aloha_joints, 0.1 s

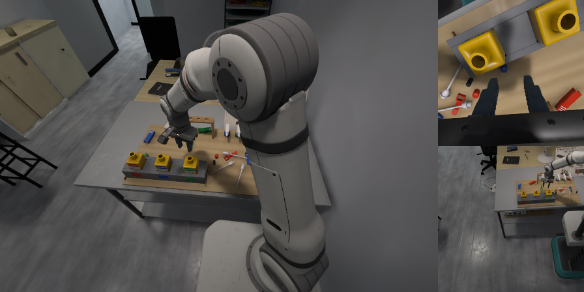R joints -44 23 111 -1 44 -117, 418 344 939, 5 3 -100, 30 95 4, 35. Torso joints 463. Base. Camera -1 158 1489, 62 7 -78, 11 -99 0
[-0.772, 0.395, 1.932, -0.023, 0.761, -2.048, 0.32, 0.463, 0.000, 0.000, 0.000]

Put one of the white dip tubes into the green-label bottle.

[-0.668, 0.394, 2.037, -0.081, 0.682, -1.899, 0.22, 0.463, 0.000, 0.000, 0.000]
